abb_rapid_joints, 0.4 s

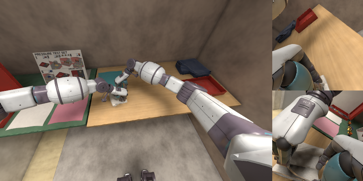R joints 72 19 -65 70 92 -72 -60, 713 57 60, -9 2 -100, -15 99 4, 15, tips 22 33 153, 23 83 155, 9 54 93. L joints 85 45 -99 103 83 -33 -29, 613 49 38, 10 -2 -99, -16 99 -4, 0, tips 22 -44 154, 25 -65 155, 9 -56 78. Torso joints 528. Base. Camera 154 -9 699, 64 -7 -77, -12 -99 0
T_ROB_R: MoveAbsJ [72.1,19.5,-65.0,69.8,92.3,-72.1,-59.9], vmax, fine, tool0;
T_ROB_R: g_MoveTo 14.5;
T_ROB_R: Set_thumb [21.6,33.4,153.5];
T_ROB_R: Set_index [22.8,82.6,154.6];
T_ROB_R: Set_middle [8.6,54.0,92.9];
T_ROB_L: MoveAbsJ [85.5,45.1,-98.9,103.4,83.4,-33.2,-28.7], vmax, fine, tool0;
T_ROB_L: g_MoveTo 0.0;
T_ROB_L: Set_thumb [21.8,-44.4,154.1];
T_ROB_L: Set_index [25.5,-65.4,155.3];
T_ROB_L: Set_middle [8.8,-56.1,78.4];
Set_torso [528.1];
Set_base [0.0,0.0,0.0];

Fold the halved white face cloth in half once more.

T_ROB_R: MoveAbsJ [73.2,19.1,-66.1,70.3,93.1,-72.0,-58.6], vmax, fine, tool0;
T_ROB_R: g_MoveTo 14.7;
T_ROB_R: Set_thumb [21.5,33.6,153.4];
T_ROB_R: Set_index [22.4,82.8,154.5];
T_ROB_R: Set_middle [8.8,53.9,93.3];
T_ROB_L: MoveAbsJ [86.4,45.0,-100.1,103.5,83.7,-32.5,-28.5], vmax, fine, tool0;
T_ROB_L: Set_thumb [22.9,-62.7,148.4];
T_ROB_L: Set_index [27.9,-48.6,149.4];
T_ROB_L: Set_middle [8.8,-56.2,78.3];
Set_base [0.1,0.0,0.0];
